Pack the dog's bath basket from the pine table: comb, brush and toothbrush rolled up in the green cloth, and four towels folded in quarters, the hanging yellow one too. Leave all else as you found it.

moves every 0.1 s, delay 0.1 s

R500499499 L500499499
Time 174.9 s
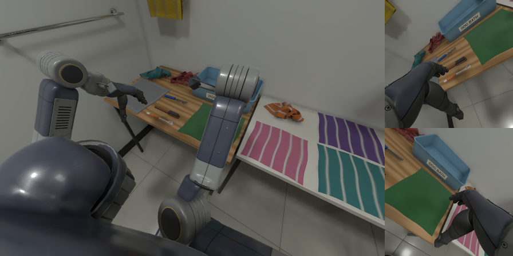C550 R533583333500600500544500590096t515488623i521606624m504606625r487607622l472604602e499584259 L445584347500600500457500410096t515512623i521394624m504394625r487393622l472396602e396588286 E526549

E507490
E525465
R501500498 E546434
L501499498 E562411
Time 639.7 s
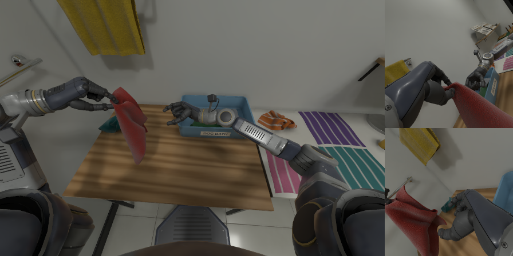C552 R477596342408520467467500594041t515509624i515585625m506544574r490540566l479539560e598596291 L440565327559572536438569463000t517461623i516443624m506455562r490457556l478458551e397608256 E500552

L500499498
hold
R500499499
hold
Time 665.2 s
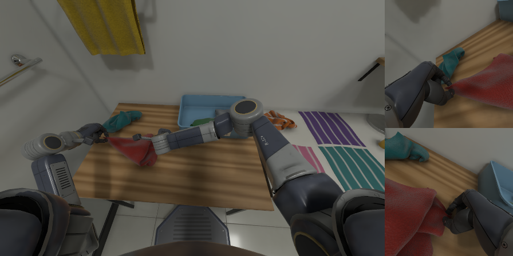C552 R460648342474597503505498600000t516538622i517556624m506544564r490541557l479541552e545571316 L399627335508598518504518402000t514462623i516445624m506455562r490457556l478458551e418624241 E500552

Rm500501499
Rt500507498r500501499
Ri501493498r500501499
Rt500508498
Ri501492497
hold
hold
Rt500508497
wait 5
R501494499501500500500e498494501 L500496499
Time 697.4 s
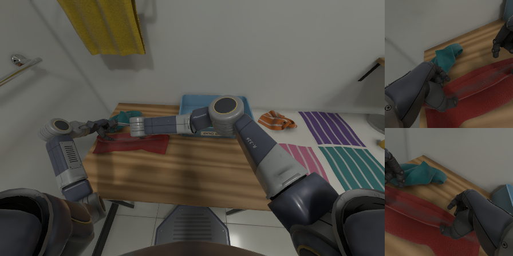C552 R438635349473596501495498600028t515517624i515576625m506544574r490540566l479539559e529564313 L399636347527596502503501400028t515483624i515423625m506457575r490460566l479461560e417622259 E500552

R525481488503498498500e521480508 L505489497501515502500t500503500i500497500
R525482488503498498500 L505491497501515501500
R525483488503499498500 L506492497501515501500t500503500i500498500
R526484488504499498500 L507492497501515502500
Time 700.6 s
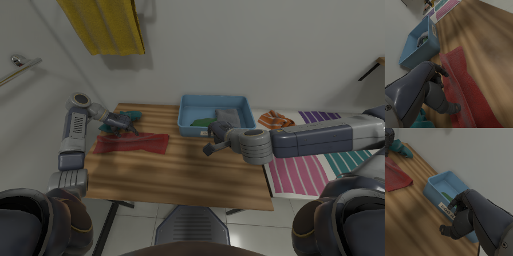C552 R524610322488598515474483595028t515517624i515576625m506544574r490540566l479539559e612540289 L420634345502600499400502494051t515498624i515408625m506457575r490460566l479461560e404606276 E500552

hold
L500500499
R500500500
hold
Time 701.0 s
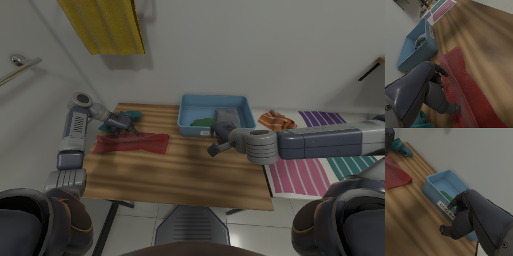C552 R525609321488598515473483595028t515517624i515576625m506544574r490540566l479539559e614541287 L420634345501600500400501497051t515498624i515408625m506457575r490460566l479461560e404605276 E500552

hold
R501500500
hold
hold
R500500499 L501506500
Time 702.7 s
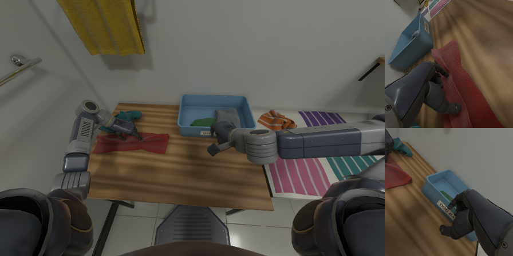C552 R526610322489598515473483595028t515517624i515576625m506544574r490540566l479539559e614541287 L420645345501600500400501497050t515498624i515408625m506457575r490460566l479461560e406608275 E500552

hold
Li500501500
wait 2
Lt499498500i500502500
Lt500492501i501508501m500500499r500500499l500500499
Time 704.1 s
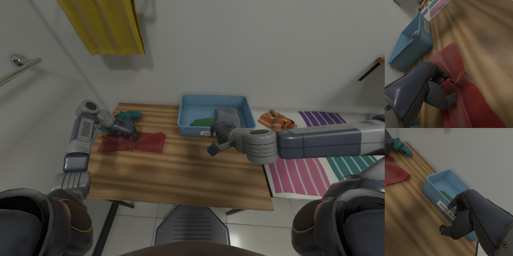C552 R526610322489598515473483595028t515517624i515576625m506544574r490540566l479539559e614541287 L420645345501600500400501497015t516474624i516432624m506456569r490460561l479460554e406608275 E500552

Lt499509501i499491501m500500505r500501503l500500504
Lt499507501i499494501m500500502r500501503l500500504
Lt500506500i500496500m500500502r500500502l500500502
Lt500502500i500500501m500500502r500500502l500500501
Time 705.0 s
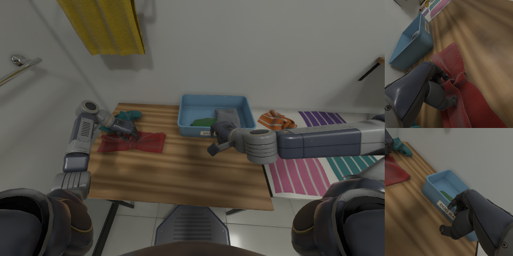C552 R526610322489598515473483595028t515517624i515576625m506544574r490540566l479539559e614541287 L420645345502600500400502497019t515477624i515429625m506457574r490460565l479461559e406608275 E500552

Lt501485496i501514496m500500497r500500497l501499497
Lm500500497r500500497
Lm500500497l500500498
Lt501486496i502513497m500500497r500500497l500500498
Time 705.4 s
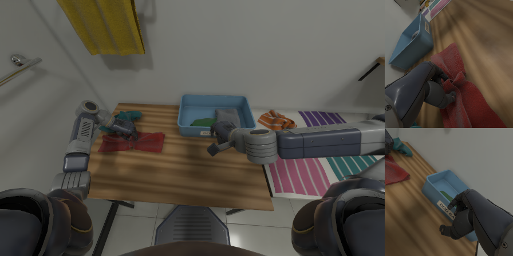C552 R526610322489598515473483595028t515517624i515576625m506544574r490540566l479539559e614541287 L420645345501600500400501497009t515470623i515435624m506457570r490460561l479460555e406608275 E500552

Lm500500497l500500498
Lm500500497r500499497l500499498
L500500499500500499500t501485496i502514496m500500497l500499498
Lm500499498
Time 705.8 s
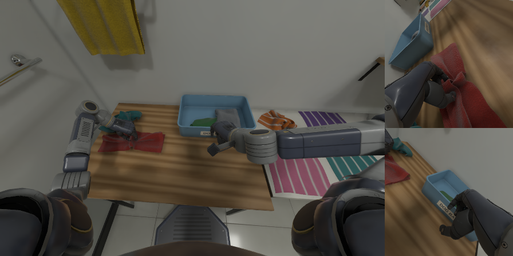C552 R526610322489598515473483595028t515517624i515576625m506544574r490540566l479539559e614541287 L420645345501600500400501497008t515470623i516436625m507457566r491460558l479460553e406608275 E500552

L500501499r499499499l500499499
Lt501485496m500499499
Li502515496m500499499r499498499
hold
Lt501484495
hold
Li503516495
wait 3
R504500500 L500496499
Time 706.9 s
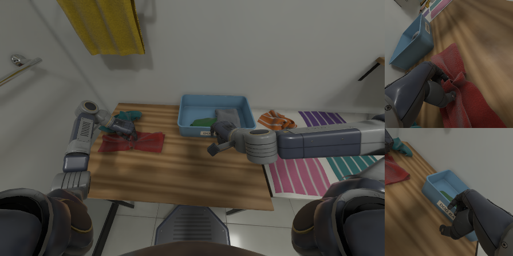C552 R526610322489598515473483595028t515517624i515576625m506544574r490540566l479539559e614541287 L420645345502600500400502497008t515469624i516436625m507455563r490457556l478458551e406608275 E500552

R507500501e508507491 L500490499
R509499501e509511488 L501486499
R510499501500501500500e509509488 L501485499
R510500501 L501483499t501484495
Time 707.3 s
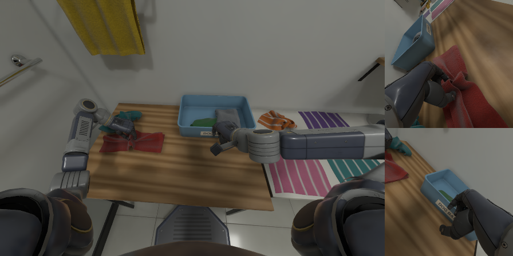C552 R528610323489598515474483595028t515517624i515576625m506544574r490540566l479539559e617544284 L420642345502600500400502497007t515469624i516437625m507455563r490457556l478458551e406607276 E500552

R511500501500501500500 L500482499
R513500502500502500500 L500480499500499499500
R514499502500502500500 L501478499500498499500e491491501
R515499502500502499500 L501475499500498499500t501484495e486487499
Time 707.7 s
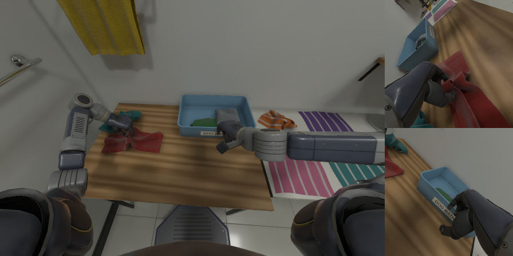C552 R533610324489598515476483595028t515517624i515576625m506544574r490540566l479539559e621544278 L421634345503600500400503497007t515468624i516437625m507455563r490457556l478458551e404606277 E500552

R517500502500502499500 L501473498500498499500e486485499
R518500502499502499500 L502472498500498499500e485483499
R519500503499502499500 L503471498500498499500e483480498
R519500503500502499500e507500481 L502470498500498499500e482478498
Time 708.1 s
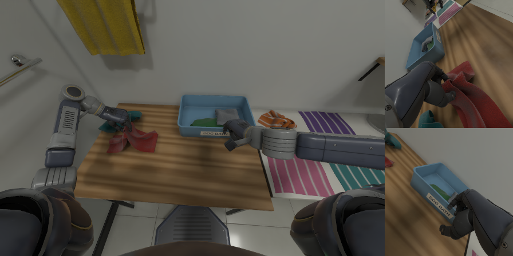C552 R540610325491599514478484596028t515517624i515576625m506544574r490540566l479539559e624541270 L421623345504600500400504493007t515468624i516437625m507455563r490457556l478458551e398599276 E500552

R520500502500503499500e508508480 L502471498500497499500e483477497
R520500502499503499500e506504481 L503473497500497499500e486479497
R519500503499502499500e504497483 L504475497500498499500e492485499
R518500503500502499500e502493485 L504479498500498499500e497491502
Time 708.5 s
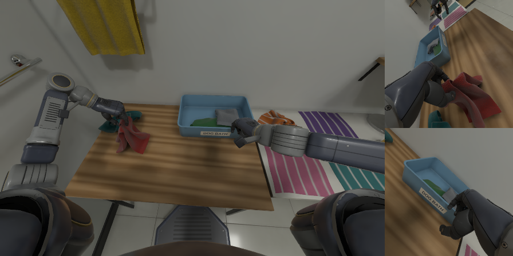C552 R549610326493599514482485597028t515517624i515576625m506544574r490540566l479539559e627542261 L422610344505600501401505489007t515468624i516437625m507455563r490457556l478458551e391590275 E500552

R518500502500502499500 L504482498500497498500e498495501
R518500502499503499500 L506485497500493498500
R518500502499503499500 L508487497499489499500
R518500502e502503486 L511489496499487498500
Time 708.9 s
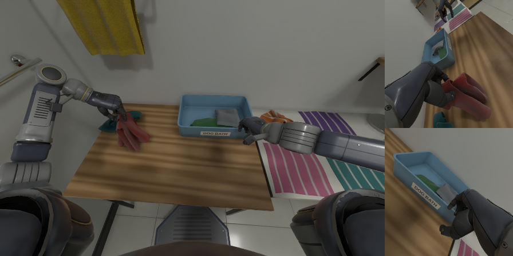C552 R557610328495599513485486598028t515517624i515576625m506544574r490540566l479539559e627539255 L424602344507600501402507483007t514468624i516437625m507455563r490457556l478458551e389587275 E500552

R519500502500502499500e504510484 L515489496499486498500
R519500502500503499500 L519489496499486498500
R519500502499503499500 L521490496499486498500
R518500503499503499500 L523491496498486498500
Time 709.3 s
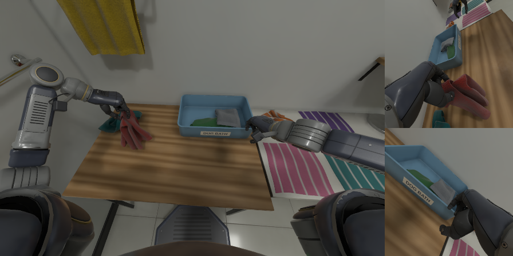C552 R565610329496599512488487598028t515517624i515576625m506544574r490540566l479539559e628540248 L431597342509600501407509464007t511468623i516437625m507455563r490457556l478458551e389589272 E500552

R517501502500503500500 L524491495498486498500
R516501501500503500500 L526492495499486498500
R515500501499503499500e500500494 L528493495499486499500e501501500
R513499501 L528495495499486499500t507484496e501499502
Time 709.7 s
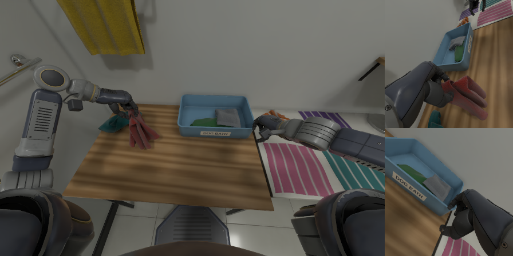C552 R573611331497599512493488599028t515517624i515576625m506544574r490540566l479539559e628538244 L441594341512599501417510445006t510468623i517438625m507455563r490457556l478458551e390592271 E500552

R510500501500502499500 L527496496499486498500e503500504
R507500501500503499500 L527497496498486497500i501515495e504501506
R504500500500503499500 L526497496498486498500
L525498496499487498500t508484495
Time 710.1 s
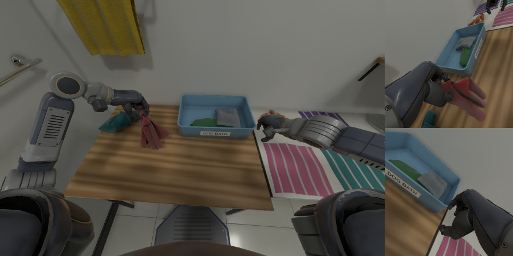C552 R577611331499599511496489599028t515517624i515576625m506544574r490540566l479539559e628538243 L454592339514599501431510428005t508467623i517438625m507455563r490457556l478458551e391592273 E500552

R500499499 L525499496500488499500t509483495i502515495
L526500497500489499500
L526499497500489498500
L526500497500488498500
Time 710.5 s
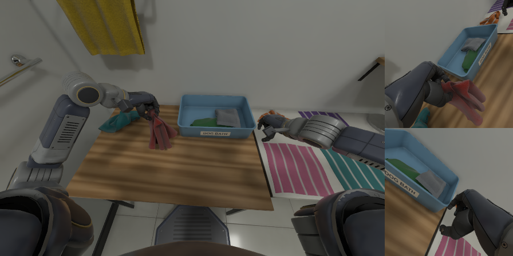C552 R578611332500599511497489599028t515517624i515576625m506544574r490540566l479539559e628538243 L465592338515599503445511417005t506467623i517439625m507455563r490457556l478458551e393591278 E500552

L526500497500488499500e509492520
L527500497499489499500e511490522
L528500497499489498500e515491524
L529501497500488498500i501514495
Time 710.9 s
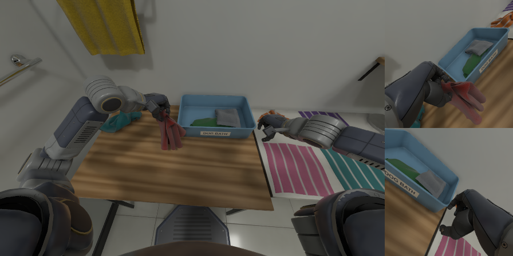C552 R578611332500599511497489599028t515517624i515576625m506544574r490540566l479539559e628539243 L479593337517598505462511408004t505467623i517440625m507455563r490457556l478458551e399588289 E500552

L529501497500488499500
L529501497499489499500
L529501498499489498500
L530502497500488498500
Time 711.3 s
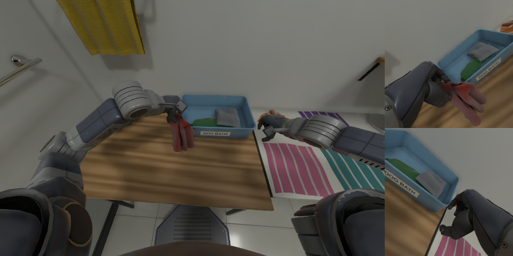C552 R578611331500599511497489599028t515517624i515576625m506544574r490540566l479539559e628538243 L490593337517598507476511403004t505467623i516441624m507455563r490457556l478458551e407585298 E500552

L528502497500489499500
L517501498500493499500e519493513
L505500499
hold
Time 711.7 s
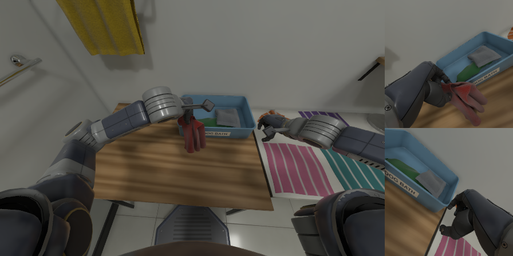C552 R578611331500599511497489599028t515517624i515576625m506544574r490540566l479539559e627538242 L501594336518598509491511401004t505467623i516441624m507455563r490457556l478458551e419583307 E500552

hold
hold
hold
R498499498 L499500499
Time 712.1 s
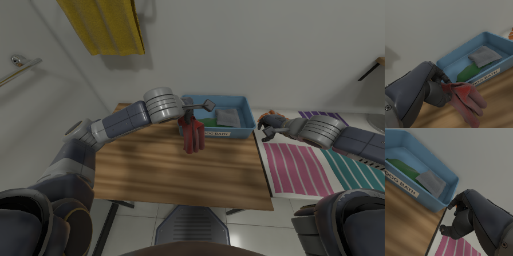C552 R578611331500599511497489599028t515517624i515576625m506544574r490540566l479539559e628538243 L501594336518598509491511401004t505467623i516441624m507455563r490457556l478458551e419582307 E500552

L498500499500500500500
hold
hold
hold
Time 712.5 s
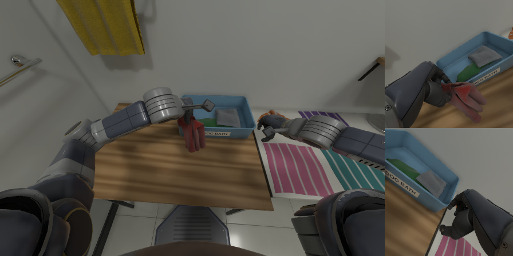C552 R577611331500599511497489599028t515517624i515576625m506544574r490540566l479539559e628539243 L501594336518598509491511401004t505467623i516441624m507455563r490457556l478458551e419583306 E500552

hold
hold
hold
hold
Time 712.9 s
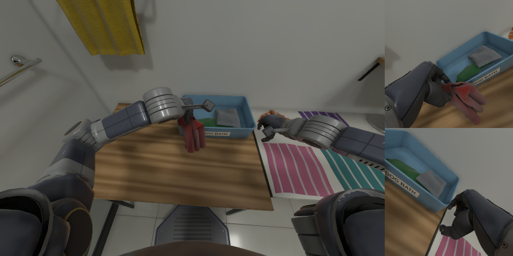C552 R577611331500599511497489599028t515517624i515576625m506544574r490540566l479539559e628539243 L501594336518598509491511401004t505467623i516441624m507455563r490457556l478458551e419583306 E500552

hold
hold
hold
hold
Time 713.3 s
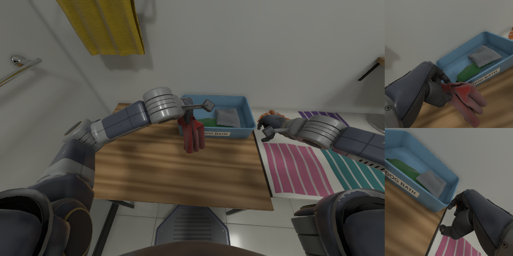C552 R577611331500599511497489599028t515517624i515576625m506544574r490540566l479539559e628539243 L501594336518598509491511401004t505467623i516441624m507455563r490457556l478458551e419583306 E500552

hold
hold
hold
hold
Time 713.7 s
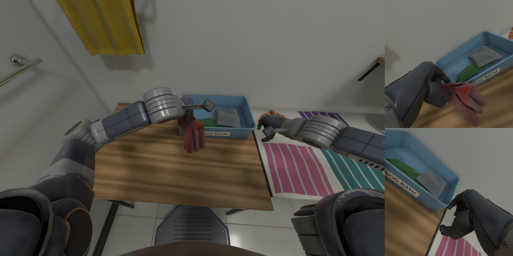C552 R577611331500599511497489599028t515517624i515576625m506544574r490540566l479539559e628539243 L501594336518598509491511401004t505467623i516441624m507455563r490457556l478458551e419583306 E500552

hold
hold
hold
hold
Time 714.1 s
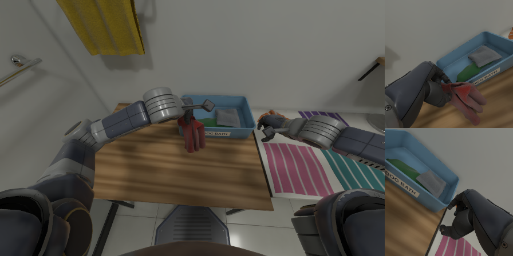C552 R577611331500599511497489599028t515517624i515576625m506544574r490540566l479539559e628539243 L501594336518598509491511401004t505467623i516441624m507455563r490457556l478458551e419583306 E500552

hold
hold
hold
hold
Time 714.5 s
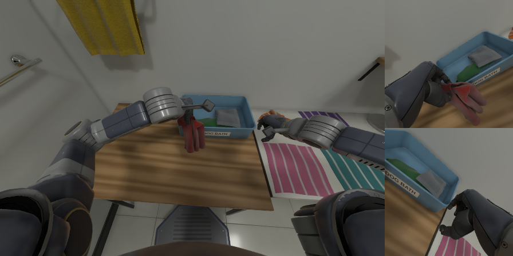C552 R577611331500599511497489599028t515517624i515576625m506544574r490540566l479539559e628539243 L501594336518598509491511401004t505467623i516441624m507455563r490457556l478458551e419583306 E500552

hold
hold
hold
hold
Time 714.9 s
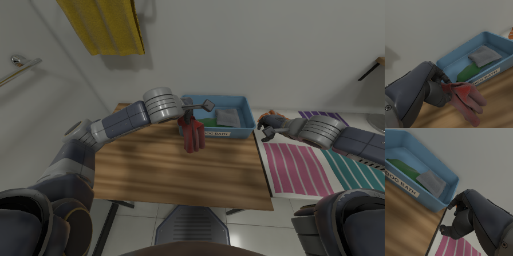C552 R577611331500599511497489599028t515517624i515576625m506544574r490540566l479539559e628539243 L501594336518598509491511401004t505467623i516441624m507455563r490457556l478458551e419583306 E500552

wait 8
R491499497500497500500 L480499494500499501500
R482499495500494500500 L460499489500498502500
R478499494501493500500 L453499487499498502500e465506475
R478499493501493500500 L455499487t512483495
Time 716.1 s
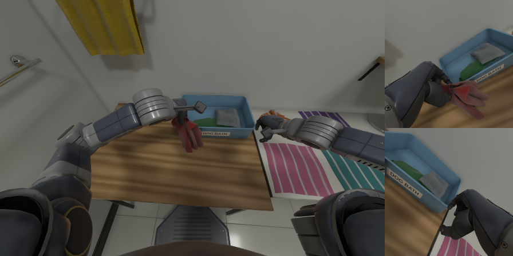C552 R574611330499599511493489599028t515517624i515576625m506544574r490540566l479539559e627539244 L492594334517598509492510401004t505467623i516441624m507455563r490457556l478458551e412584302 E500552

R479499493501493500500 L459499488499499502500
R479499494500493500500 L462500490499498502500
R480500495500493501500 L465500491500498502500e477505471
R479500494501492501500 L466500491500498503500
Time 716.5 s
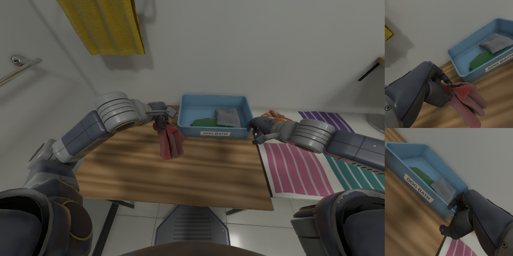C552 R565611328498599512482488598028t515517624i515576625m506544574r490540566l479539559e628540247 L474594330514599508494509401003t505467623i516442624m507455563r490457556l478458551e400588289 E500552

R478500493501492500500 L468500491499498503500
R479499494501493500500e499501514 L471500491499498502500
R479499495501493500500 L474500493499498502500
R479500495500493500500 L476500494499498502500
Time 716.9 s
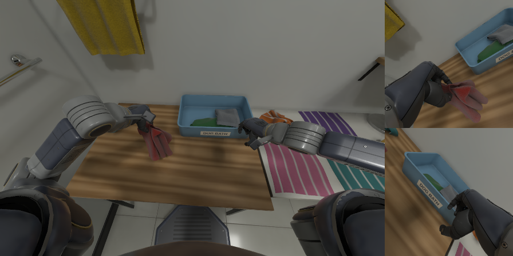C552 R555611326496599512471487595028t515517624i515576625m506544574r490540566l479539559e628542252 L460594326511599508496508400003t504467623i516442624m507455563r490457556l478458551e392590277 E500552

R479500494500493500500 L479500494499498502500
R478500494501493500500 L481501495499498503500
R478500494501492501500 L483504496499498503500e493501484
R478500495500491501500 L485508496499498503500
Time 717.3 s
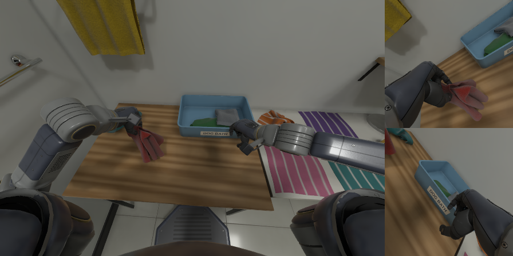C552 R546611324495599513461486591028t515517624i515576625m506544574r490540566l479539559e628544259 L451595324507600507498507400003t504467623i516442624m507455563r490457556l478458551e389592268 E500552

R478501495500490500500e494497520 L486512496499498503500
R477501495500490500500 L488516497498498503500
R477502495500490500500 L491517498498497503500
R478502495500490500500 L494517499499497503500
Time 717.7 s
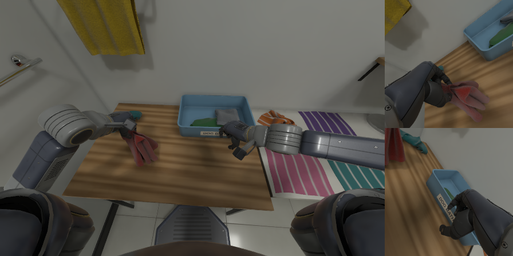C552 R536612322493599512448486585028t515517624i515576625m506544574r490540566l479539559e625544267 L444600323503600505500505400003t504467623i517443624m507455563r490457556l478458551e388595260 E500552

R479502495500491500500 L496515502499498502500
R479501496500491500500 L498513507498499501500
R479501496499491499500 L499512514497500500500
R480501496499492499500e487494522 L499512520
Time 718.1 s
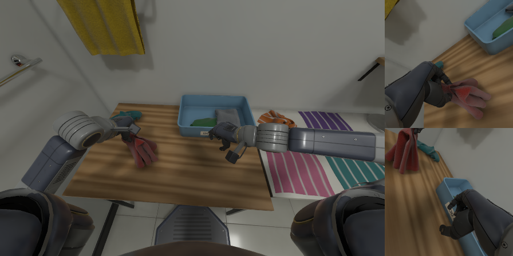C552 R526613320491599510437487576028t515517624i515576625m506544574r490540566l479539559e622545277 L442607324500600502503502400003t504468623i517443624m507455563r490457556l478458551e389598258 E500552

R480502496499492499500 L499512524498500500500
R481502496500491500500 L499512525498500500500
R482501496500491500500 L499512525498499500500e502496515
R482501496499492499500 L499512523498499500500
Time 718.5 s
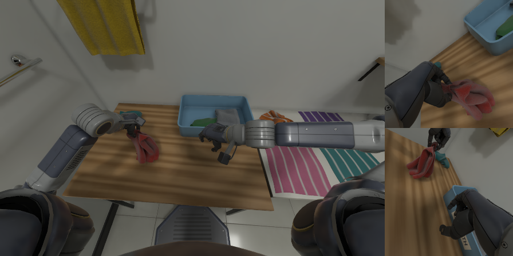C552 R518614319492599508427488567028t515517624i515576625m506544574r490540566l479539559e616544285 L442613334500600498503498400004t504468623i517443623m507455563r490457556l478458551e391598262 E500552

R483502496499493499500 L499512521498500500500
R484502497500493500500 L499513519
R484501497500494500500 L499513518499500500500t512481495
R484501497500494500500e486497514 L500513518498500500500
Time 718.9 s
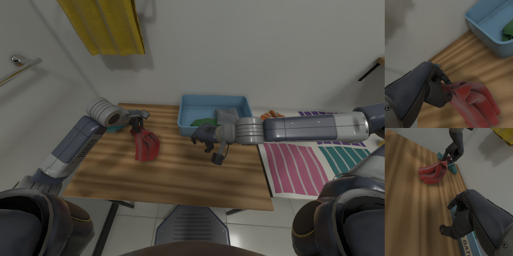C552 R510615317492600506420490559028t515517624i515576625m506544574r490540566l479539559e610543292 L441619344500600495503495400004t504468623i517444623m507455563r490457556l478458551e392597267 E500552

R484502497500494500500 L500513518498499500500
R485502497500494500500 L499513519498499500500
R485502497500494499500 L499514518498500500500
R485502497500493499500 L500514518498500500500e504496512
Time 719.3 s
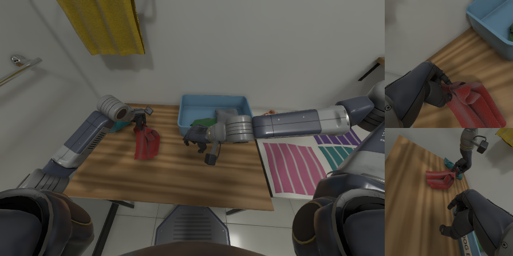C552 R503615316492600505415491551028t515517624i515576625m506544574r490540566l479539559e604542298 L441625352500600491503491400004t504468623i517444623m507455563r490457556l478458551e395597272 E500552

R486502497500493500500 L500514518498500500500
R487502497500494500500 L499514517498500501500
R487502498500494500500 L499515517498500501500
R487502497500494500500 L500515518
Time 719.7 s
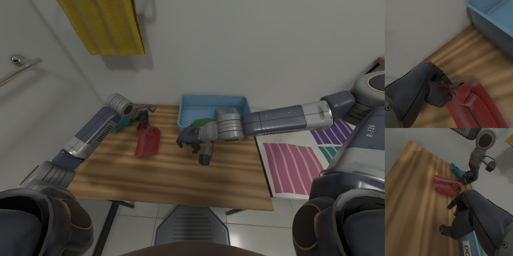C552 R497617315493600504410492542028t515517624i515576625m506544574r490540566l479539559e598542303 L441632360500599488503488401004t504469623i517444623m507455563r490457556l478458551e397596278 E500552

R488502498500494500500 L500515517498499500500
R488502498500494500500e486494507 L499515517
R489502498500494499500e486494507 L499515517498500500500
R490502498499494499500e489497506 L500514515
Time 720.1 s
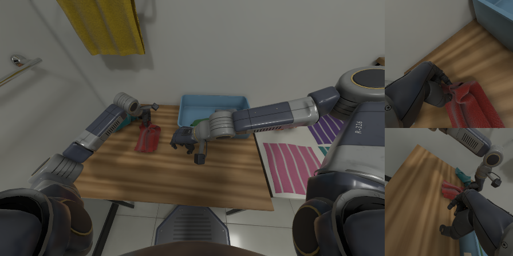C552 R491618315493600503406492534028t515517624i515576625m506544574r490540566l479539559e593541306 L440639368500599485503485401004t504469623i517444623m507455563r490457556l478458551e401596283 E500552

R494501499e493500504 L501508509
Re499499501 L501503502500500500500
Li502511496
hold
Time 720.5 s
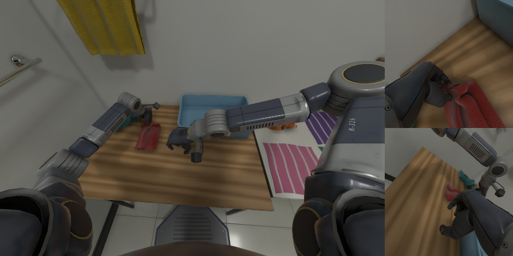C552 R488618315493600502404493529028t515517624i515576625m506544574r490540566l479539559e589540308 L440643373500599483503483402004t505469623i516443624m507455563r490457556l478458551e403596287 E500552

hold
hold
R501500499
R502501499 Li501512496
hold
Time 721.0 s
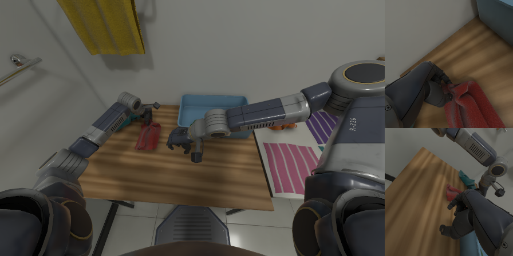C552 R488618315493600502404493529028t515517624i515576625m506544574r490540566l479539559e589540308 L440642373500599483503483402004t505469624i517443624m507455563r490457556l478458551e403595287 E500552

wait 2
L500500499t511482495i501511496m500500501r500500501
L500500500501500500500t510490498i499503499m500501505r500501504l501502502
L501500500502500500500t510502500i499492501m500501510r500502508l501502506
L501500499502500500500t510503501i499492501m500500506r500501506l501502508
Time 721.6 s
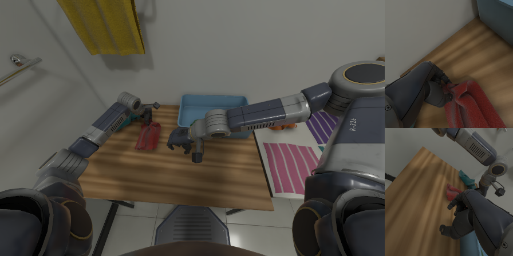C552 R488619315493600502404493529028t515517624i515576625m506544574r490540566l479539559e590540308 L440642373500599484502484401005t505469624i516441624m507456566r490458558l479460552e403595287 E500552

L501499499502500500500t510511501i499485501m500500503r500500503l500501506
R500499499 L500498498502500500500t507506500i499493500m500500502r500500502l500500502
R499499499500499500500 L499493497503500498500t505513500i499488500m500501503r500500502l500500501
R499500499501498500500 L497486497504501495500t503507500i500498500m500500502
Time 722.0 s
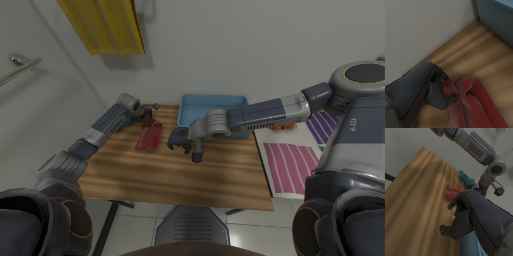C552 R488618315493600502404493529028t515517624i515576625m506544574r490540566l479539559e589540308 L440642373501599487502487401020t516477624i515427626m507456572r490459564l479461559e403596285 E500552

R498500500 L493478497505501494500t501509500i500498500m499500502r500501501e490497490
R496500500500498500500 L491472496505501494500t498502500r500501501
R495501501 L489471495505501494500t497499500m500500501
R495501502500498500500 L488474495504501493500
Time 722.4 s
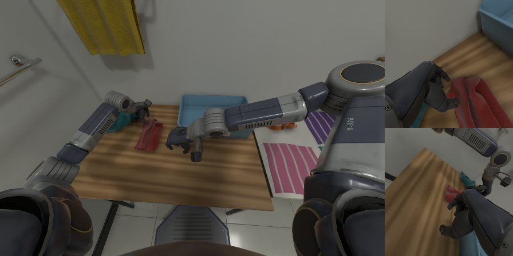C552 R487619315493600502404493526028t515517624i515576625m506544574r490540566l479539559e588540309 L437632372509599494500494400030t517486624i515424626m506457574r490460566l479461560e399596281 E500552

R493502503500497500500 L486478493504501493500t499498500
R489502504500497501500 L484481491503501492500
R486503505500496500500 L480484488503501491500
R483503508500496500500 L475484486503501491500
